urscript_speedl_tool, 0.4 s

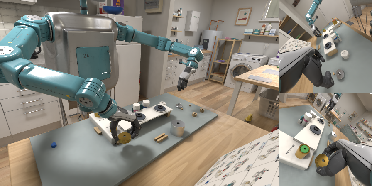R -36 368 459, 2 100 1, 91 -2 42, 44, tips 15 16 124, 24 75 126, 6 75 125. L 257 314 809, -1 100 -2, 56 2 83, 23, tips 16 -20 107, 17 -73 107, 6 -44 74. Base. Camera 436, 2 39 92, 100 -5 0

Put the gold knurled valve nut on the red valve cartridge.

speedl(in_tool([0.150, -0.033, -0.140, 0.00, 0.01, -0.58]), a=5) # right
rq_move(178) # right
set_thumb([0.000, 0.000, 0.000]) # right
set_index([0.000, 0.000, 0.000]) # right
set_middle([0.000, 0.000, 0.000]) # right
speedl(in_tool([0.000, 0.000, 0.000, 0.00, 0.00, 0.00]), a=5) # left
rq_move(192) # left
set_thumb([0.000, 0.000, 0.000]) # left
set_index([0.000, 0.000, 0.000]) # left
set_middle([0.000, 0.000, 0.000]) # left
set_base([0.000, 0.000, 0.000])
